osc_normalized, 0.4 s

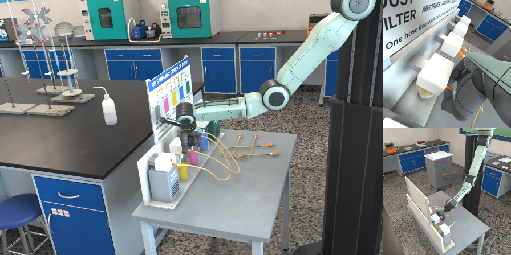R 439 -516 162, 13 -14 -98, -90 -43 -6, 0, tips 19 43 127, 24 69 131, 8 54 75, -13 52 67. Base. Camera 1372 593 895, -61 -69 -39, -72 69 -9

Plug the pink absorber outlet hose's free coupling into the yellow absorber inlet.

[-0.061, 0.057, 0.003, 0.001, 0.015, -0.004, 1.00, 0.000, 0.000, 0.000, 0.000, 0.000, 0.000, 0.000, 0.000, 0.000, 0.000, 0.000, 0.000, 0.000, 0.000, 0.000]
